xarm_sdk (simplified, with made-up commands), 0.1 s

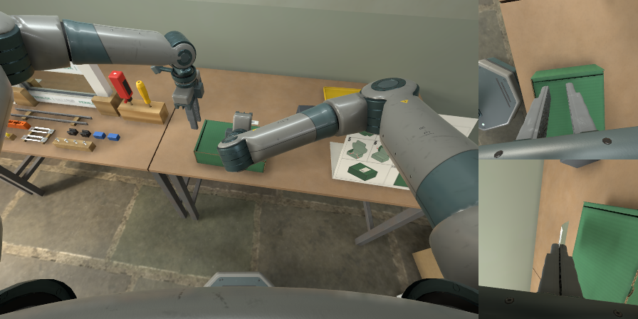R 638 -25 195, 85 -13 -51, -51 7 -86, 0. L 663 152 172, 0 0 -100, 99 -15 0, 27. Base. Head 0 56. Camera 128 1 738, 55 0 -83, 0 -100 0
right.set_servo_cartesian([637.9, -25.0, 194.8, -120.8, -0.2, -98.6])
right.set_gripper_position(2)
left.set_servo_cartesian([663.2, 152.1, 172.4, -179.9, 0.2, 81.1])
left.set_gripper_position(177)
base.move(0.0, 0.0, 0.0)
head.move(-0.1, 56.1)

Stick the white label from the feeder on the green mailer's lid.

right.set_servo_cartesian([625.6, 25.2, 172.9, -116.3, -0.1, -99.6])
right.set_gripper_position(1)
left.set_servo_cartesian([664.4, 149.0, 171.3, -180.0, 0.1, 81.1])
head.move(-0.1, 56.0)
